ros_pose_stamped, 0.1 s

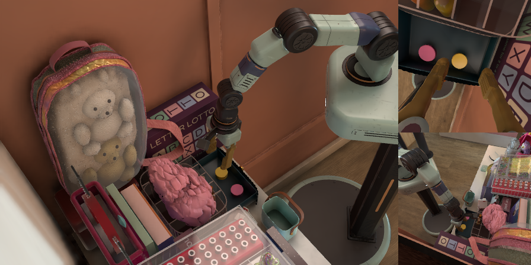R 403 182 99, 12 12 -99, 71 -70 0, 49. Camera 275 852 1124, 15 -58 -80, -98 -17 -6
pose: {position: {x: 0.4033, y: 0.1822, z: 0.0989}, orientation: {x: -0.920, y: -0.383, z: -0.080, w: 0.033}}
gripper: {position: 0.0490}

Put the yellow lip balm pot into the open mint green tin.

pose: {position: {x: 0.4019, y: 0.1834, z: 0.0848}, orientation: {x: -0.920, y: -0.383, z: -0.080, w: 0.033}}
